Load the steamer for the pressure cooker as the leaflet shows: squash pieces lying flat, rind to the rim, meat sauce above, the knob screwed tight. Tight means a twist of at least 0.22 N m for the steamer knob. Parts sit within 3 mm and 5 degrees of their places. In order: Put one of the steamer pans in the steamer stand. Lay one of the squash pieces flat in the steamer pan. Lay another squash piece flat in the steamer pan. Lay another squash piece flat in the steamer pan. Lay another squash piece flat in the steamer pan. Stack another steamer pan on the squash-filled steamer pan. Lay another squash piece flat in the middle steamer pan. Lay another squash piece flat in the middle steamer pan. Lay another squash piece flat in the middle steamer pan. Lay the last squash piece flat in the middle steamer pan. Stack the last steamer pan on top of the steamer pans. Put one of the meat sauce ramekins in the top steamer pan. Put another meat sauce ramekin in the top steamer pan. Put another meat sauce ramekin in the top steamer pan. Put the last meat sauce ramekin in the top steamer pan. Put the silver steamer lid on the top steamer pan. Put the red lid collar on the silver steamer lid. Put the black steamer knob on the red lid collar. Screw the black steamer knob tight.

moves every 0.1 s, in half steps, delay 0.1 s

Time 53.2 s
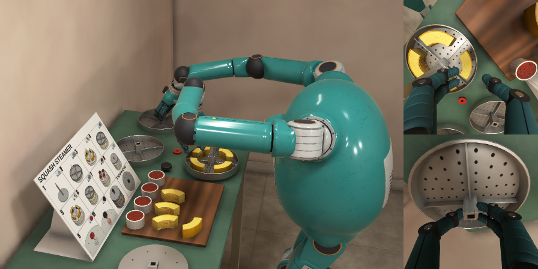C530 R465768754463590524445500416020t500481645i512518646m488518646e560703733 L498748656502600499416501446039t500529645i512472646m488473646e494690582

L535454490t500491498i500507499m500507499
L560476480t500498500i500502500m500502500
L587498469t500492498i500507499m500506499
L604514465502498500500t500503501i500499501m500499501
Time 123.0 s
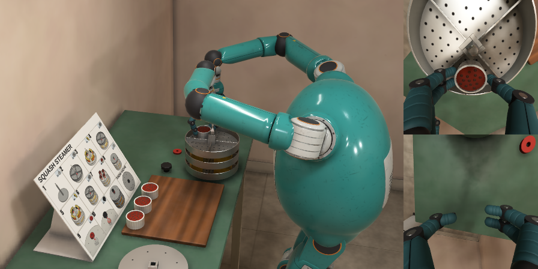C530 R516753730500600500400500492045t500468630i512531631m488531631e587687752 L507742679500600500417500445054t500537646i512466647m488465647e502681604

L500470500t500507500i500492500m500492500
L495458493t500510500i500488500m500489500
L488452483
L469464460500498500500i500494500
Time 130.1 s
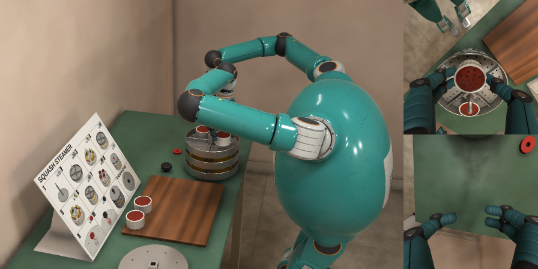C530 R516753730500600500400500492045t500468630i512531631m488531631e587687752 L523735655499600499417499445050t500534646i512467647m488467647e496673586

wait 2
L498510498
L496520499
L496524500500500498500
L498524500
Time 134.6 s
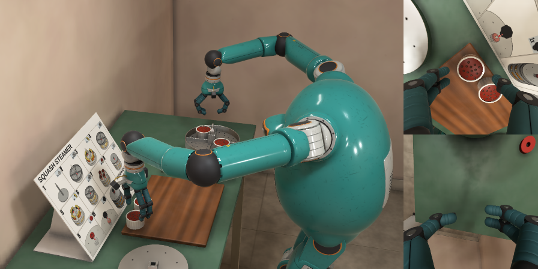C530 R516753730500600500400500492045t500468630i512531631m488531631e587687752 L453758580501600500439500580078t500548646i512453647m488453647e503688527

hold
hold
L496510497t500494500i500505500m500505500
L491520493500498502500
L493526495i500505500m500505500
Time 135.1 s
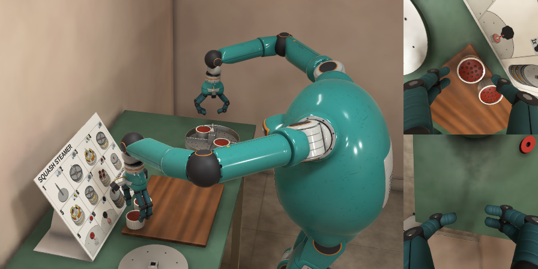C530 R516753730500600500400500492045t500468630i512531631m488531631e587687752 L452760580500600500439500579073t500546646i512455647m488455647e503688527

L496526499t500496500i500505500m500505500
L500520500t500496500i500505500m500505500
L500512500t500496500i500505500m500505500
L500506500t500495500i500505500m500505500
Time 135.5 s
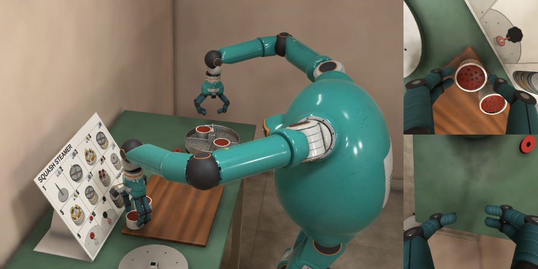C530 R516753730500600500400500492045t500468630i512531631m488531631e587687752 L452765579500600500439500579062t500540646i512461647m488461647e503690527

Lt500495500i500505500m500505500
Lt500495500i500505500m500505500
Lt500500499i500505500m500505500
Lt500499500i500501500m500501500
Lt500494499i500504499m500503499
Lt500487498i500506499m500506499
Lt500484497i500510498m500510498
Lt500486497
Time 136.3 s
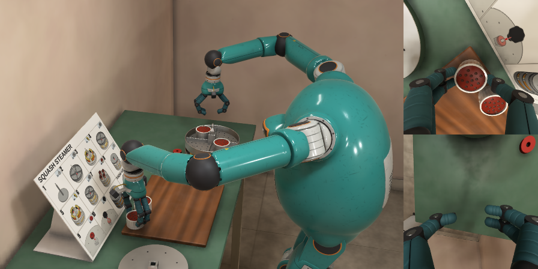C530 R516753730500600500400500492045t500468630i512531631m488531631e587687752 L451765579500600500439500579051t500535645i512467647m488467647e503691527

Lt500486497i500511498m500511498
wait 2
L500488500
L500474502
L505456511
L515444526
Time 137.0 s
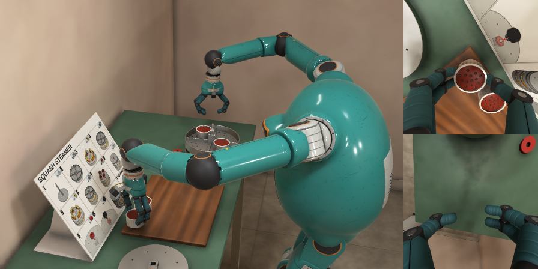C530 R516753730500600500400500492045t500468630i512531631m488531631e587687752 L451763579499600500439500579050t500534645i512467647m488467647e503690527

L530444551e496470513
L545450571
L553456584500502498500
L556462590500504498500
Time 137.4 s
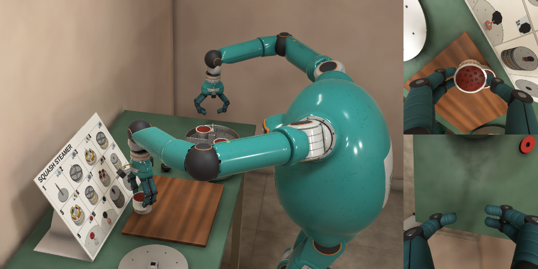C530 R516753730500600500400500492045t500468630i512531631m488531631e587686752 L458751589499600500439500579050t500534645i512467647m488467647e502684529

L554466590500504500500
L554468592
L556468592500504500500
L556468592
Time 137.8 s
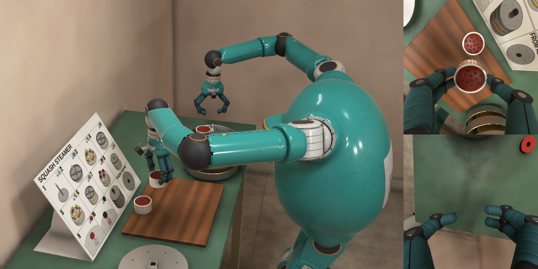C530 R516753730500600500400500492045t500468630i512531631m488531631e587687752 L470744609499600500441500581050t500534645i512467647m488467647e498682539

L556470594502504500500e481484571
L556472592e485482574
L558472592500502498500
L556472592500504500500
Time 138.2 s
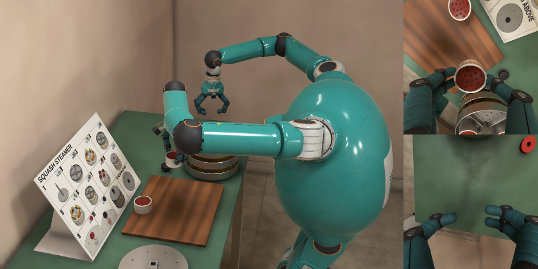C530 R516753730500600500400500492045t500468630i512531631m488531631e587687752 L482738628499600500443500582050t500534645i512467647m488467647e494680554

L556476590
L553478588502502500500
L548482581502502500500
L541490567500502500500
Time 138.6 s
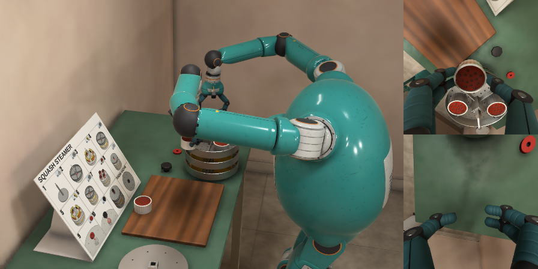C530 R516753730500600500400500492045t500468630i512531631m488531631e587687752 L495732648499600500445500583050t500534645i512467647m488467647e494677573

L530502551
L520516532
L510518515
L502516504
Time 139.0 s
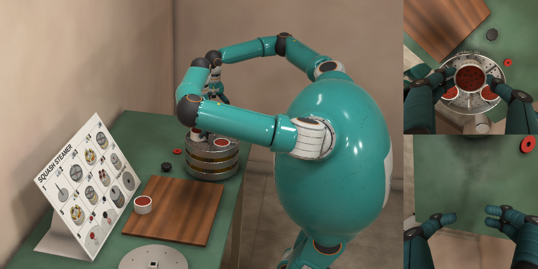C530 R516753730500600500400500492045t500468630i512531631m488531631e587687752 L502732659499600499445500584050t500534645i512467647m488467647e495677585

L500510500
hold
hold
L500500500
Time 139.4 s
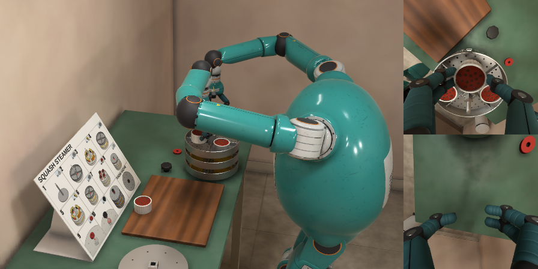C530 R516753730500600500400500492045t500468630i512531631m488531631e587687752 L502735660499600500445500584050t500534645i512467647m488467647e495678586

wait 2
L500508500
L502518500
L502526498
L502526500
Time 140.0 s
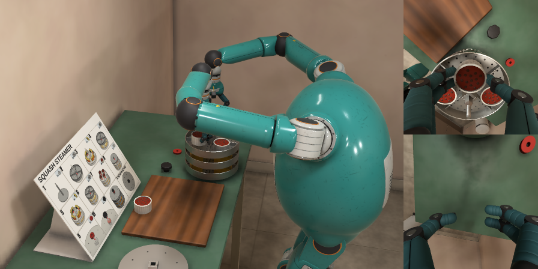C530 R516753730500600500400500492045t500468630i512531631m488531631e587687752 L503738660499600499445500584050t500534645i512467647m488467647e495680586

L502522500
L500516500
L500512500
L500506500
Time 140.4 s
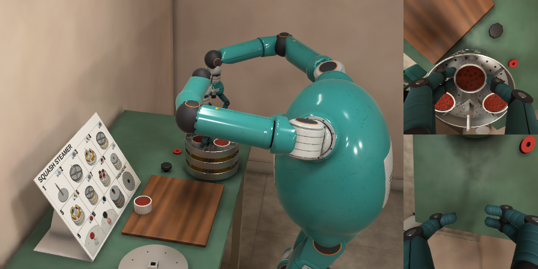C530 R516753730500600500400500492045t500468630i512531631m488531631e587687752 L503742660499600500445500584050t500534645i512467647m488467647e495682586

L500502500
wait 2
Lt500493499i500506499m500506499
L500498500t500501500i500501500m500501500
L500496500t500502500i500498500m500498500
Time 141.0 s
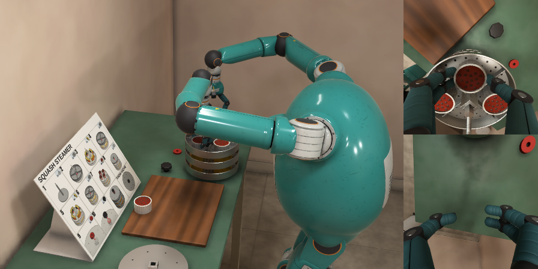C530 R516753730500600500400500492045t500468630i512531631m488531631e587687752 L503743660499600499445500584051t500535645i512467647m488467647e495683586

L500494500t500502500i500497500m500497500
L500484500t500503500i500496500m500496500
L498476498t500507500i500492500m500492500
L493472489t500511500i500489500m500489500
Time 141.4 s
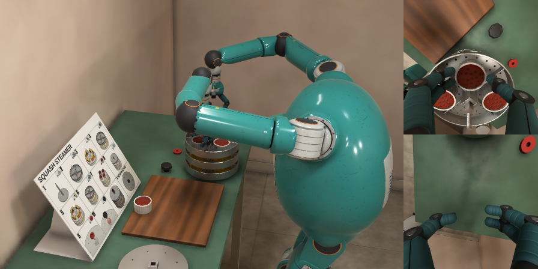C530 R516753730500600500400500492045t500468630i512531631m488531631e587687752 L503740660499600499445500584058t500538646i512463647m488463647e495682586

L483474478
L469488458t500505500
L454506439
L442522423500498498500
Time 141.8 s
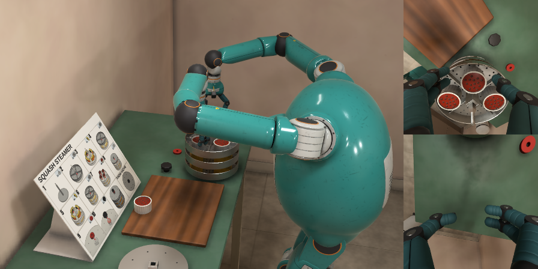C530 R516753730500600500400500492045t500468630i512531631m488531631e587687752 L498736653499600500445500584077t500548646i512454647m488454647e494679580

L435530411500496498500
L434536407498494500500
L434538407
L432538410500496500500e509510424
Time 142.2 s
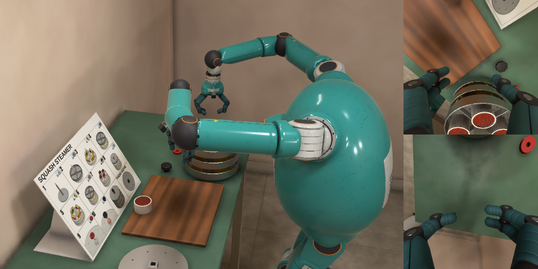C530 R516753730500600500400500492045t500468630i512531631m488531631e587687752 L483743634500600499443500582077t500548646i512453647m488453647e493683563

L432538410
L435538411500496500500
L437538413500496500500
L442534421500496500500
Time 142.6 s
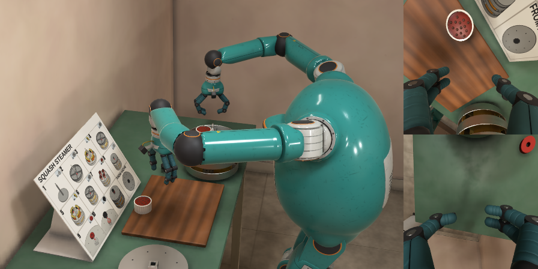C530 R516753730500600500400500492045t500468630i512531631m488531631e587687752 L469751615500600500440500580077t500548646i512453647m488453647e495685547

L449528432
L461522446
L469518458
L480512472498498500500
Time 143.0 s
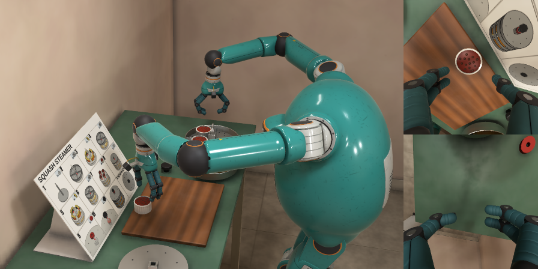C530 R516753730500600500400500492045t500468630i512531631m488531631e587687752 L458757602501600500439500580077t500548646i512453647m488453647e497688539

L488506485
L495502493
L498502496
hold
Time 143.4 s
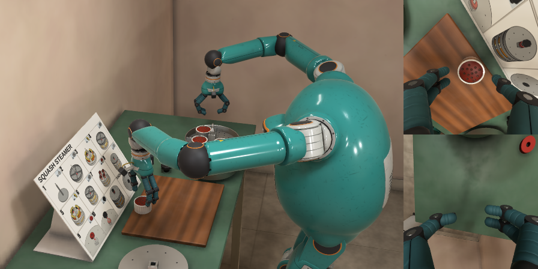C530 R516753730500600500400500492045t500468630i512531631m488531631e587687752 L456758598501600499439501579077t500548646i512453647m488453647e498689538

hold
hold
L500510502500500502500t500494500i500505500m500505500
L498520502502500502500
L498528500i500505500m500505500
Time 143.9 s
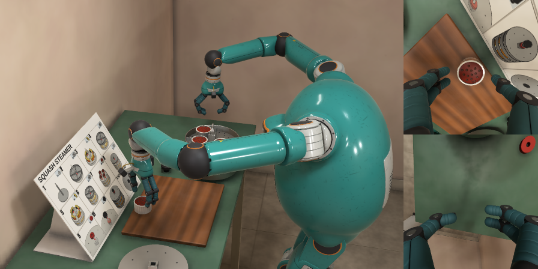C530 R516753730500600500400500492045t500468630i512531631m488531631e587687752 L456760599500600500439500579073t500545646i512455647m488455647e498689538

L500528500t500496500i500505500m500505500
L500520500t500496500i500505500m500505500
L500510500t500495500i500505500m500505500
L500504500t500495500i500505500m500505500
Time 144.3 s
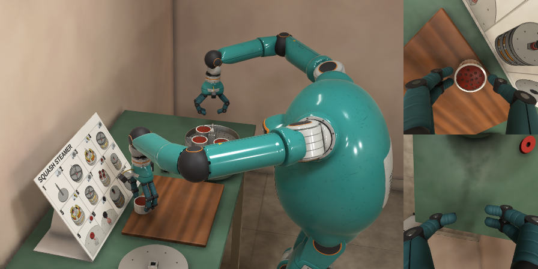C530 R516753730500600500400500492045t500468630i512531631m488531631e587687752 L456765599500600500439500579062t500540646i512461647m488461647e498692538

Lt500495500i500505500m500505500
Lt500495500i500505500m500505500
Lt500500499i500505500m500505500
Lt500499500i500501500m500501500
Lt500493499i500504499m500504499
Lt500487498i500507499m500507499
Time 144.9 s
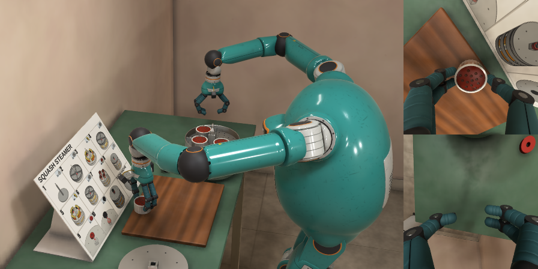C530 R516753730500600500400500492045t500468630i512531631m488531631e587687752 L456765599500600500439500579052t500536646i512467647m488466647e498692538

Lt500484497i500509498m500510498
Lt500486497i500510498
Lt500486497i500511498m500511498
hold
L500500500
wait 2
L500488500
L500472500
L504448503
L513430508
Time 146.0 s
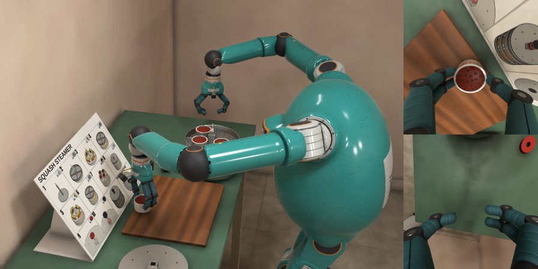C530 R516753730500600500400500492045t500468630i512531631m488531631e587687752 L456763599500600500439500579050t500534645i512467647m488466646e498691538

L533426526
L556434543e499462508
L573444553500502500500
L582454560500504500500
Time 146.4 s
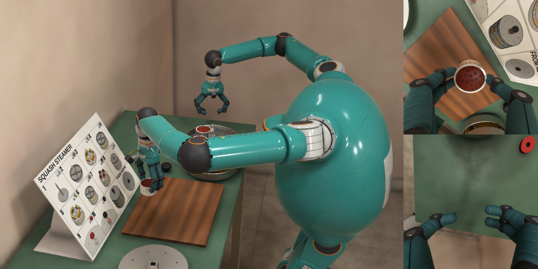C530 R516753730500600500400500492045t500468630i512531631m488531631e587687752 L463748604499600500439499579050t500534645i512467647m488466646e498684538

L587462564
L589466566500502498500
L589470566500504498500
L589472568
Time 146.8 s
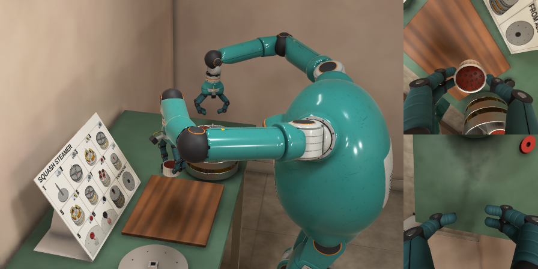C530 R516753730500600500400500492045t500468630i512531631m488531631e587687752 L481739617499600500441499580050t500534645i512467647m488466646e497679543

L589472568500502498500
L587472568500502498500e490478568
L585472570500504500500
L584474572
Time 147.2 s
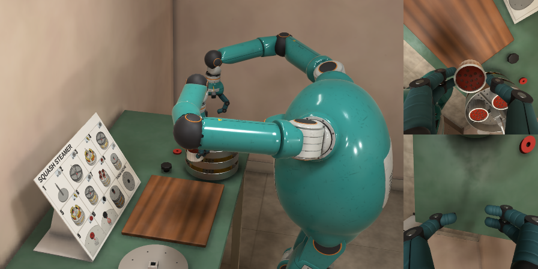C530 R516753730500600500400500492045t500468630i512531631m488531631e587687752 L501733631499600500442500582050t500534645i512467647m488466646e494676557

L578474577500502498500
L572472580500504498500
L563474587
L552474594502502500500
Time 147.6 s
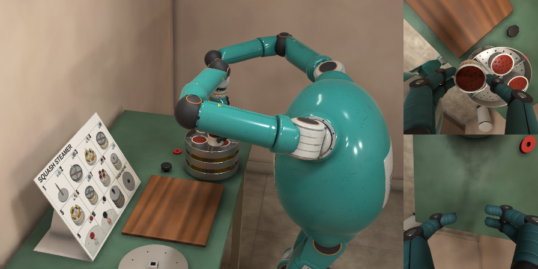C530 R516753730500600500400500492045t500468630i512531631m488531631e587687752 L518727647499600499445500583050t500534645i512467647m488466646e495672577

L532480597
L513490591502502502500
L503508576
L501526556
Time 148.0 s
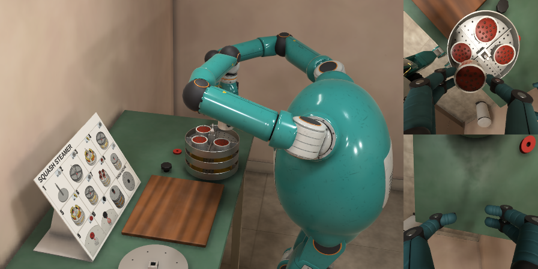C530 R516753730500600500400500492045t500468630i512531631m488531631e587687752 L526723667499600499446500584050t500534645i512467647m488466646e501670598

L500542530
L499548510
L498536502
L500524500
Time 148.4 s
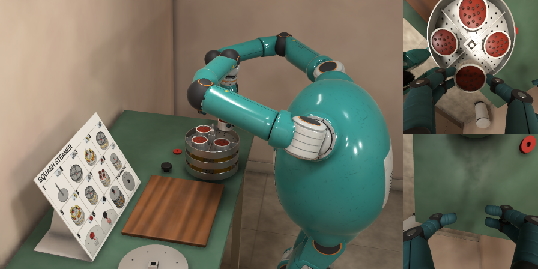C530 R516753730500600500400500492045t500468630i512531631m488531631e587687752 L527731675499600500446500584050t500534645i512467647m488466646e503674605

L500510500
L500504500
hold
hold
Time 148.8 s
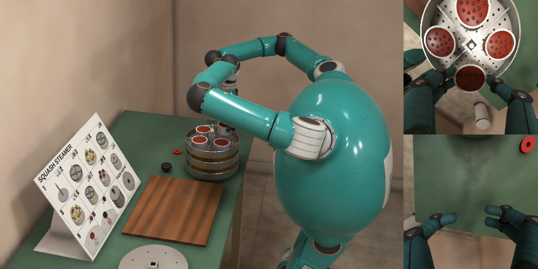C530 R516753730500600500400500492045t500468630i512531631m488531631e587687752 L526735675499600500446499584050t500534645i512467647m488466646e503676605

hold
L500508498500500498500
L500518498
L498526498
L500526498
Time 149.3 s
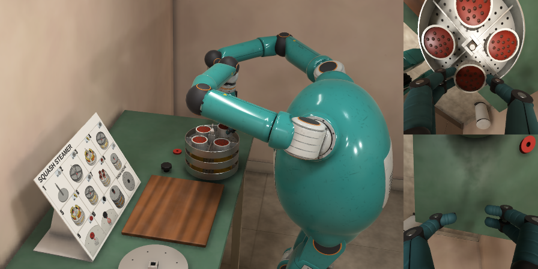C530 R516753730500600500400500492045t500468630i512531631m488531631e587687752 L526737675500600500446500584050t500534645i512467647m488466646e502677604

L502522500500500498500
L500516500
L500512500
L500506500
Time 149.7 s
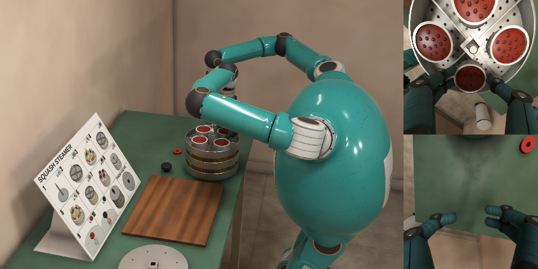C530 R516753730500600500400500492045t500468630i512531631m488531631e587687752 L526742675500600500446500584050t500534645i512467647m488466646e502680604

hold
L500502500
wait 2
Lt500493499i500506499m500506499
L500500500t500501500i500501500m500501500
L500498500t500502500i500498500m500498500
L500494500t500502500i500497500m500497500
L500488500t500503500i500496500m500496500
L500480500t500507500i500492500m500492500
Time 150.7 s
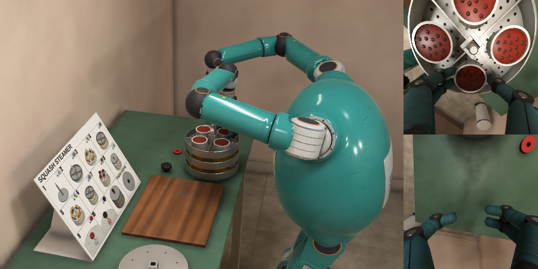C530 R516753730500600500400500492045t500468630i512531631m488531631e587687752 L526742675500600500446500584055t500537646i512465647m488465647e502680604

L500466500t500511500i500489500m500489500
L500456500
L500456500m500495500
L498462500
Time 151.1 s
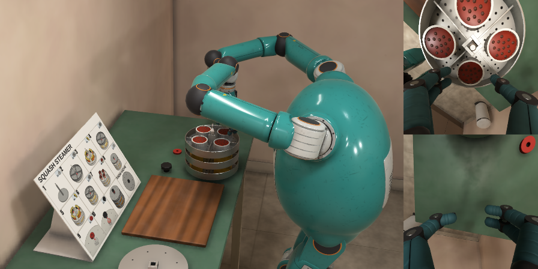C530 R516753730500600500400500492045t500468630i512531631m488531631e587687752 L526735675500600500446500584074t500546646i512455647m488455647e502676604

L498476500
L500486502
L500494500
L500496500
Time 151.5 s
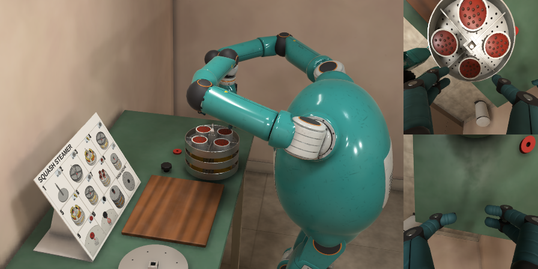C530 R516753730500600500400500492045t500468630i512531631m488531631e587687752 L526729675501600500446500584077t500548646i512453647m488453647e503673604

hold
hold
hold
L491502493t500491500i500508500m500508500
L480504482t500487500i500512500m500512500
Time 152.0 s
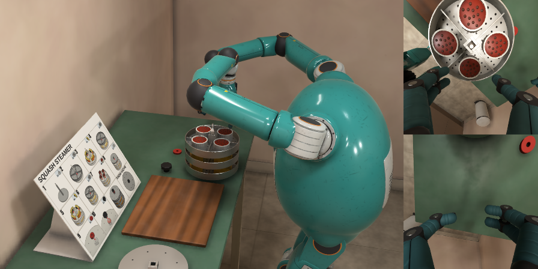C530 R516753730500600500400500492045t500468630i512531631m488531631e587687752 L526729675501600500446500584077t500548646i512453647m488453647e503673604

L459508465500502500500i500512500m500512500
L443512449t500499500i500501500m500501500
L429516430500506500500t500496499i500504499m500504499
L421520417498510500500t500497500i500504500m500504500
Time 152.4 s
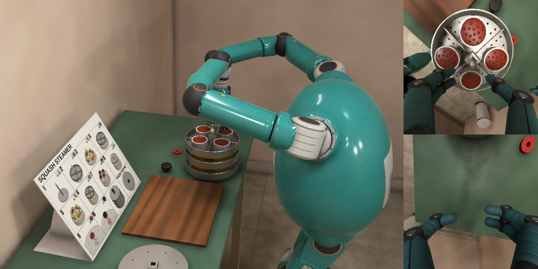C530 R516753730500600500400500492045t500468630i512531631m488531631e587687752 L518730668500600500447500585056t500537646i512464647m488464647e499675596

L428522404498514500500t500495500m500505500
L439520397500516500500i500502500m500502500e484506391
L448520392500518500500t500492499i500506499m500506499
L456522389498518500500t500498500i500502500m500502500
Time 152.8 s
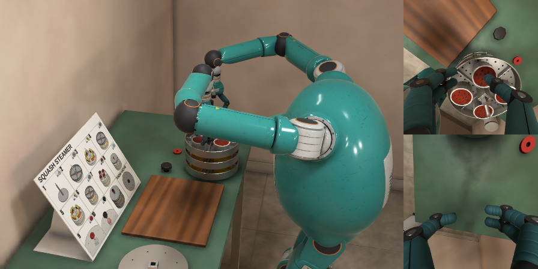C530 R516753730500600500400500492045t500468630i512531631m488531631e587687752 L502735648500600500455500589048t500533645i512468647m488468647e493677574

L460522386498518500500t500501500
L463520384500518500500m500499501
L465520383500518500500i500499500
L468522385498518500500
